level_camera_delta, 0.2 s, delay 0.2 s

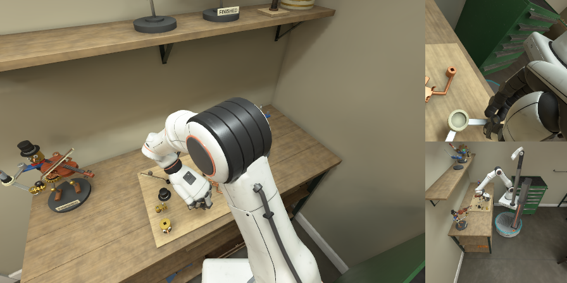R -56 721 384, 0 100 0, 84 0 -54, 9, tips 22 51 176, 33 79 177, 8 84 177, -15 61 79, -31 59 72. Base. Head 0 45. Camera 803, 0 71 71, 100 0 0

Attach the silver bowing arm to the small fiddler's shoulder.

R520472529501479500491t503531487i497488495m500485493r500501500l501500500
